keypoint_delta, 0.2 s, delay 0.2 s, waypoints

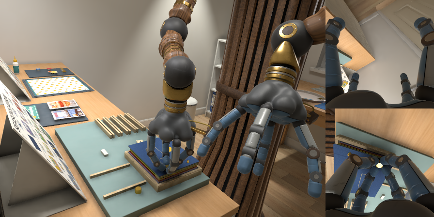R 58 438 627, 0 100 0, -98 0 -18, 14, tips 0 -17 178, 16 -2 178, 2 16 178, -17 1 178. L 212 288 428, -25 85 -46, 84 -4 -54, 195, tips 0 110 179, 110 0 179, 0 -110 179, -110 0 179. Base. Camera 531, 4 38 92, 100 -10 0

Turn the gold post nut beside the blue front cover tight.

R500500501483500480516500517t501507496i490504494m497489494r510498494 L500500499501500502501501502t500501500i499500500m500501500r500500500 B500501500
